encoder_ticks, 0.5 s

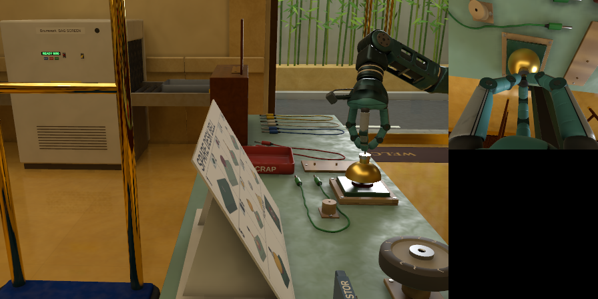R joints 47 20 97 35 -95 130, 419 -270 1015, -1 4 -100, -97 -24 0, 13, tips 0 -13 152, 13 8 152, -13 8 152. Torso joints 830. Base. Camera 1453 106 1323, -75 -59 -29, -62 78 0
2586,2280,3150,2450,963,3530,13,0,-13,152,13,8,152,-13,8,152,830,0,0,2048

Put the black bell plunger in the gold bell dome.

2586,2275,3136,2449,979,3518,0,0,-14,152,12,8,152,-12,8,152,830,0,0,2048
